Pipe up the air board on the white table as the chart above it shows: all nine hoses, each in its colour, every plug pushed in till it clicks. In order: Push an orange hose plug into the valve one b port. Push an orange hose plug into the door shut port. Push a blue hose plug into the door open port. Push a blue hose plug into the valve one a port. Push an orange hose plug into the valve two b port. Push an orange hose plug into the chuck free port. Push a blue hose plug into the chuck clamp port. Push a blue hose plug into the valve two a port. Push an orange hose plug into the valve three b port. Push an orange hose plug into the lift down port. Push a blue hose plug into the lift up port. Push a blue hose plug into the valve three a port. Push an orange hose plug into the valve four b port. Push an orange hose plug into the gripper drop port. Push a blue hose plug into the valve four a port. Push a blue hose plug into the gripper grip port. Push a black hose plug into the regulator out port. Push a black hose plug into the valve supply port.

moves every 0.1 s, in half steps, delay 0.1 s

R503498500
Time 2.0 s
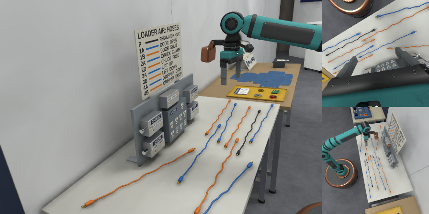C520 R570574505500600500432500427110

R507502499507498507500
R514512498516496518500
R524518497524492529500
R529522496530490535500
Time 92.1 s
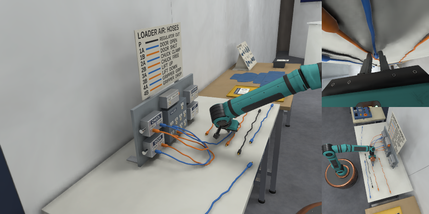C520 R586658551541571558418501558020

R524506530
R524506530
R518506522
hold
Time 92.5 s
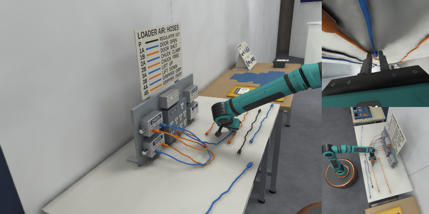C520 R588658555541571557418501558020

R509506509
hold
hold
hold
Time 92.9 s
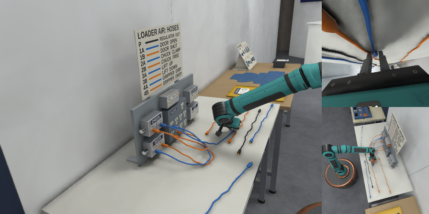C520 R589658556541571557418501558020

hold
hold
R503498505
R502494506
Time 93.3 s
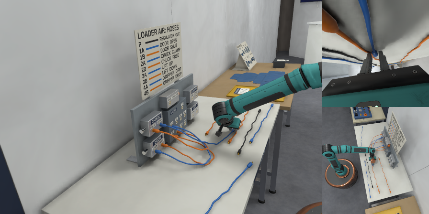C520 R589658556541571557418501558020

R497492510
R491494511
R488496511
R489500508
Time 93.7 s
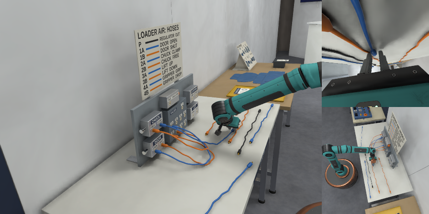C520 R587657558541571558418500558020

R493504505
R498508501
hold
R504502499
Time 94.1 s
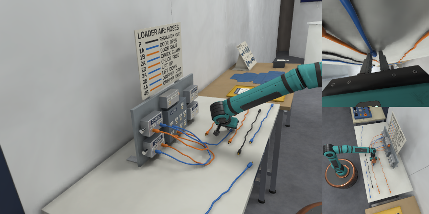C520 R586659558541571558418500558020

hold
R503498498
hold
hold
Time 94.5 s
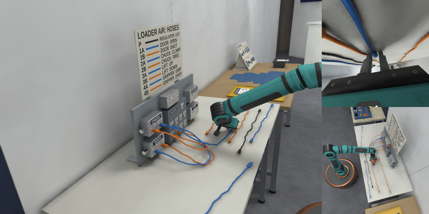C520 R587659558541571558418500557020

hold
R499498496
R497498492
R497498492
hold
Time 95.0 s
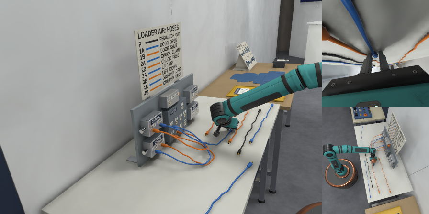C520 R586659557541571558418500557020

hold
hold
R502498499500500500480
hold
hold
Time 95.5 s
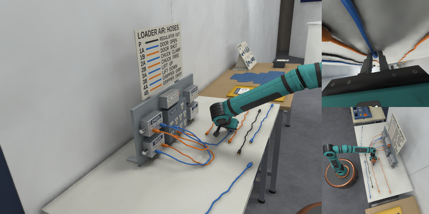C520 R586659557541571558418500557014

hold
R502484499500496500500
R499462498501488502500
R490444492501478502500
R476438485501466502500
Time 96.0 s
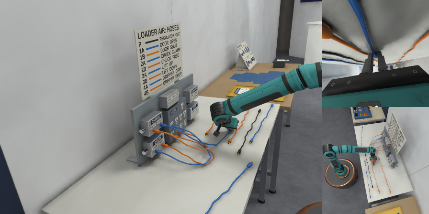C520 R586656557538571559416500554014

R459446479500456500500
R448454472500452500500
R442464470500450500500
R439470468501450502500
